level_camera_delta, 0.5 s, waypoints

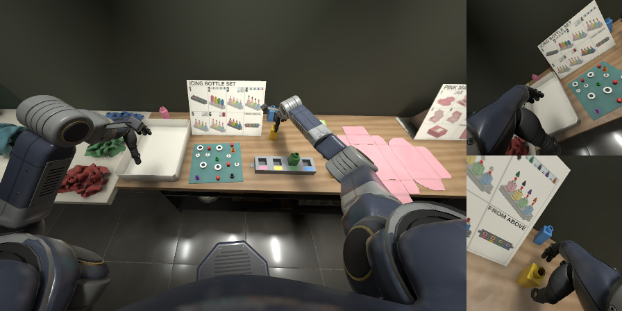R 233 599 623, 0 100 0, 18 0 98, 65, tips 15 7 124, 24 86 125, 6 87 125, -10 40 66, -21 39 59. L -291 392 314, 0 100 0, 7 0 -100, 96, tips 15 12 123, 21 -106 124, 4 -106 125, -13 -107 122, -28 -104 102. Base. Camera 711, 0 82 57, 100 0 0

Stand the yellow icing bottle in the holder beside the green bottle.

R501532500500500500458t501515500i500484500m500483500r500500500l500499499 L500500500500500500500 B500500500
